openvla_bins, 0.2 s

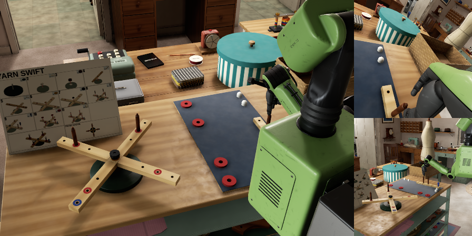R 353 -35 1407, -1 80 60, 46 -53 71, 17, tips 15 25 125, 15 69 126, 7 44 74, -10 40 66. Base. Camera 947, 1 -80 -60

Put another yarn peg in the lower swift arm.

128 141 137 128 125 126 44 128 128 128 128 128 128 128 128 128 128 128 128 128 128 128
